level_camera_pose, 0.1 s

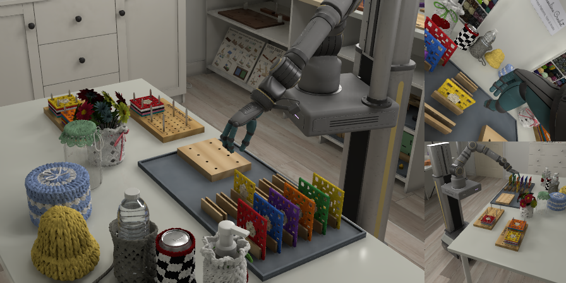R 70 680 1311, -17 98 -9, -85 -19 -49, 20, tips 12 23 105, 18 56 105, 4 55 105. Base. Camera 828, 1 45 89, 100 -1 0
R517670578483598491415481451020t500500500i500500500m500500500 B500500500

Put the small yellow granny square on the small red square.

R522676567482598489417479447020
